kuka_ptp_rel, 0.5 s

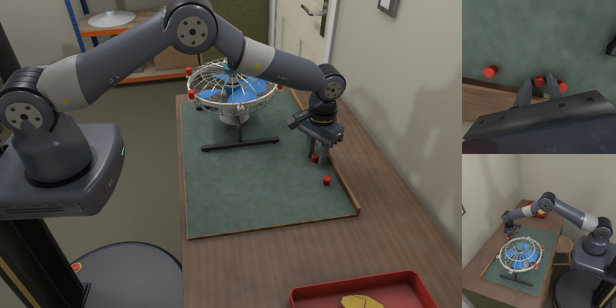R joints -8 74 40 0 66 -29, 693 87 847, 0 0 -100, -61 80 0, 31. Torso joints 553. Base. Camera 474 -633 1465, -1 77 -64, 100 -2 -4

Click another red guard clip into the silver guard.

PTP_REL {A1 0.08, A2 -0.32, A3 0.68, A4 0.40, A5 -0.59, A6 -0.25}
GRIP(0.4)
